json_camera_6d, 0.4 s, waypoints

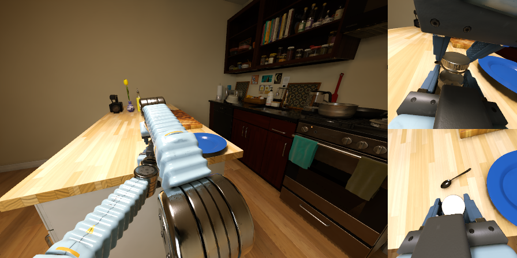R -178 48 581, -24 49 84, 93 -12 34, 54. L -176 97 592, -15 -24 96, 99 -4 14, 58. Camera 1190, 0 -95 -32
{"right": {"position": [-0.178, 0.048, 0.581], "rotation": [-0.267, -0.863, 0.430, 0.933, -0.119, 0.341], "gripper": 0.054}, "left": {"position": [-0.176, 0.097, 0.592], "rotation": [-0.007, -0.969, -0.249, 0.989, -0.044, 0.144], "gripper": 0.058}}

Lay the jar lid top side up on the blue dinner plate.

{"right": {"position": [-0.180, 0.047, 0.580], "rotation": [-0.635, -0.761, 0.131, 0.499, -0.275, 0.822], "gripper": 0.044}, "left": {"position": [-0.177, 0.097, 0.593], "rotation": [-0.011, -0.968, -0.251, 0.988, -0.049, 0.145], "gripper": 0.049}}
